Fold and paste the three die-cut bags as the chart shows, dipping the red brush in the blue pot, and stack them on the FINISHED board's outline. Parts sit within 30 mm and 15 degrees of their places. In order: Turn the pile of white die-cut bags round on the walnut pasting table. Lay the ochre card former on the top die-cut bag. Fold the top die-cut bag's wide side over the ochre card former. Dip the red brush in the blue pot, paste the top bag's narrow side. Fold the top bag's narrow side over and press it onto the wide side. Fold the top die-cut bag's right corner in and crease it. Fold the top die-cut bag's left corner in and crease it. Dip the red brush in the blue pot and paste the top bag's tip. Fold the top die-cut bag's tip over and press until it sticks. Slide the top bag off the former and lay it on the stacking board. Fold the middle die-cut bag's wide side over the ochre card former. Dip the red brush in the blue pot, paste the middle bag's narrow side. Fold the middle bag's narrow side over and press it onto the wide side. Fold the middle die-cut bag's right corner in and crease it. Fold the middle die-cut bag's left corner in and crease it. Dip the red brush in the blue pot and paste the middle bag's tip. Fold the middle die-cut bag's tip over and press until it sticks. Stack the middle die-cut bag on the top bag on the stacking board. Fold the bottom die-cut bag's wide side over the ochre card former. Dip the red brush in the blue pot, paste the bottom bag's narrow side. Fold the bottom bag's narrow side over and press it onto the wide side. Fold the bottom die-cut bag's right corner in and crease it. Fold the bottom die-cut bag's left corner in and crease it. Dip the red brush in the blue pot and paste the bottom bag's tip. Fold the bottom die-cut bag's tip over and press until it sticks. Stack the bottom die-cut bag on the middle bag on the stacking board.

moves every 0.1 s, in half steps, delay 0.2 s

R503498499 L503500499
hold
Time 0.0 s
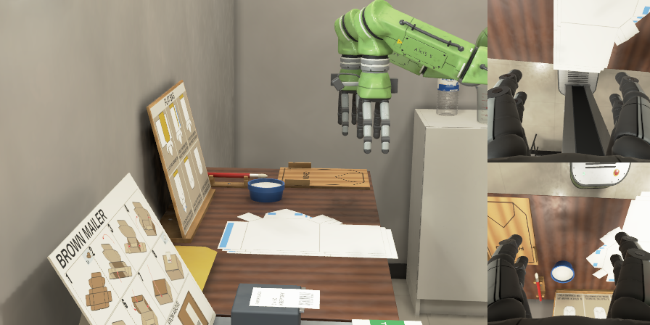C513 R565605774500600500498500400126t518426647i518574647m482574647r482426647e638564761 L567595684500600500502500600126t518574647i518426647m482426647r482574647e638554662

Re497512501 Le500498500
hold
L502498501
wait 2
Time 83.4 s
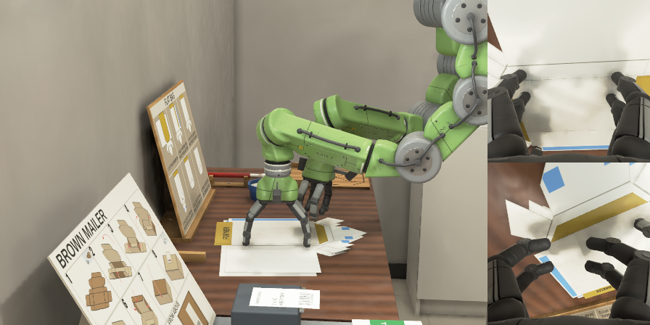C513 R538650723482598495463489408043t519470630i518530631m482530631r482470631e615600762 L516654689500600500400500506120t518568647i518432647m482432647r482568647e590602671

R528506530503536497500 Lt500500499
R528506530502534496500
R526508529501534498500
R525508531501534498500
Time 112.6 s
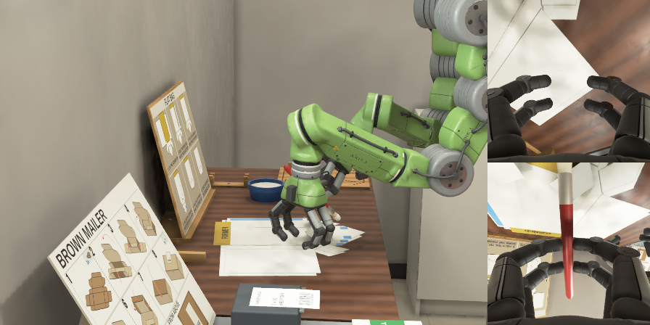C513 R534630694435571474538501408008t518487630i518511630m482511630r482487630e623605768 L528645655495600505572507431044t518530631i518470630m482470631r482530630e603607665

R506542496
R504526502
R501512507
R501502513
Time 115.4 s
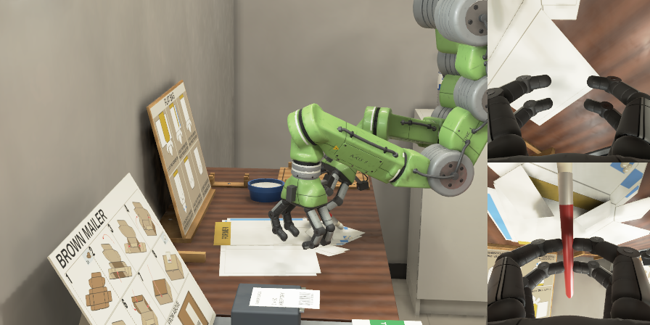C513 R536639707436571470542500409008t518487629i518511629m482511630r482487630e633605776 L528645655495600505572507431044t518530631i518470630m482470631r482530630e603607665

R511500509
R516500503
R513500495
R508500488
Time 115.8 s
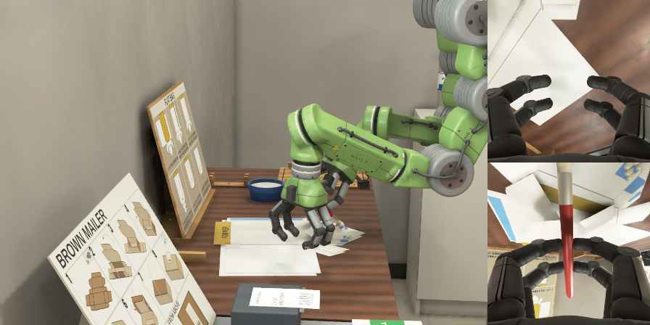C513 R537639710436571470542500409008t518487629i518511629m482511630r482488630e635604777 L528645655495600505572507431044t518530631i518470630m482470631r482530630e603607665

R504500482
R501498483
R494498489
R490496498
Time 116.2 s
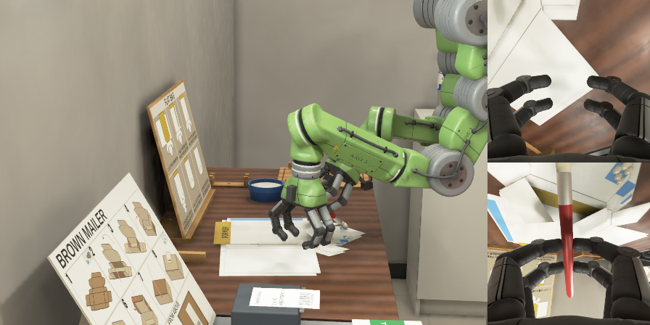C513 R538639707436571470542500409008t518487629i518511629m482511630r482488630e634604778 L528645655495600505572507431044t518530631i518470630m482470631r482530630e603607665

R490480507
R494464517
R491456540
R486454560
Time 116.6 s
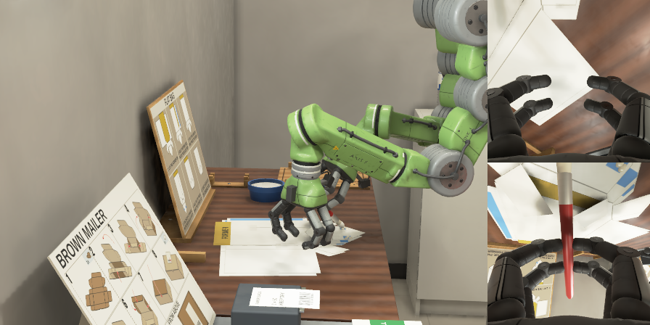C513 R536637707436571470542500409008t518487629i518511629m482511630r482488630e633604777 L527645655495600505572507431044t518530631i518470630m482470631r482530630e603607665

R484456570
R486460564
R491476540
R498490514
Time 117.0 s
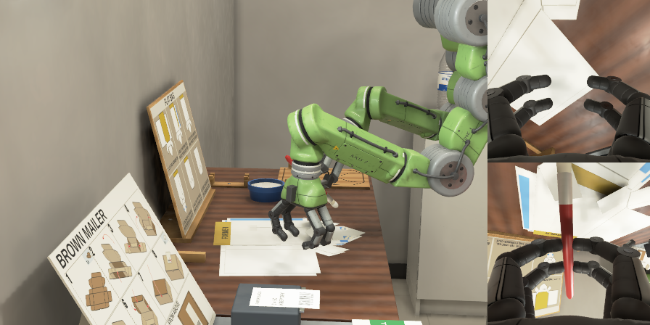C513 R533627719436571470542499409008t518487629i518511629m482511630r482488630e638602776 L528645655495600505572507431044t518530631i518470630m482470631r482530630e603607665

hold
hold
hold
R502500501
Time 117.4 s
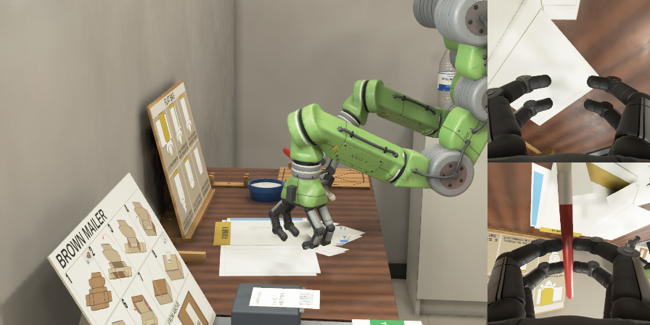C513 R533625723436571470542500409008t518487629i518511629m482511630r482488630e639602774 L528645655495600505572507431044t518530631i518470630m482470631r482530630e603607665

R494500513501504498500
R480500535502508496500
R470500548502512495500
R467500553501514494500e478510477 Le500498500
R467500553501514494500 L510498522498496499500
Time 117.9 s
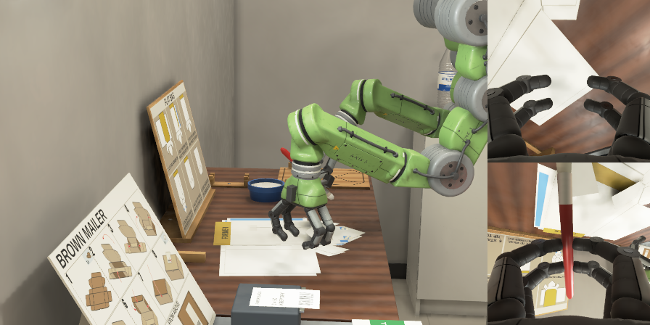C513 R531626726436572472540500408008t518487629i518511629m482511630r482488630e638602773 L528645655495600505572507431044t518530631i518470630m482470631r482530630e603607665

R466498555502514495500 L524498563497490501500
R468498556503514493500 L537498593496484505500
R471498555501514492500 L540500601496482505500
R471498555501516494500 L545500599496484505500
